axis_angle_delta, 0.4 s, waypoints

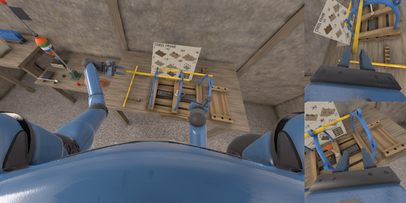R 409 -301 252, 72 -38 -57, -47 -88 0, 40. L 656 216 267, 27 -77 -57, -80 14 -58, 30. Base. Head 0 63. Camera 94 0 874, 45 0 -89, 0 -100 0

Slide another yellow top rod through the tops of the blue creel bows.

right position: 0.0 0.0 0.0; rotation: -0.92 0.33 0.22 0.1
left position: 0.2 -0.5 0.0; rotation: 1.00 0.01 0.00 0.5; gripper: 0.0
base: 0.0 0.0 0.0
head: -0.1 0.0
